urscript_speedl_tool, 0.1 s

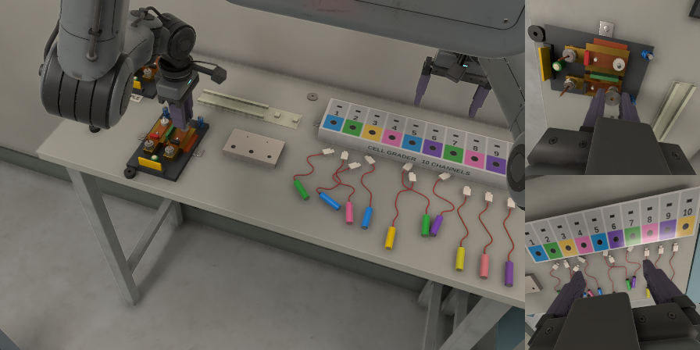R 374 634 718, 0 100 0, 94 0 -33, 94. L -159 748 784, -1 100 0, 34 0 94, 26. Base. Camera 819, 2 77 64, 100 -2 0

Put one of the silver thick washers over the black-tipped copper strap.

speedl(in_tool([0.000, 0.000, 0.000, 0.00, 0.00, 0.00]), a=5) # right
rq_move(0) # right
speedl(in_tool([0.002, 0.006, 0.028, -0.08, 0.01, 0.00]), a=5) # left
rq_move(195) # left
set_base([0.000, 0.000, 0.00])
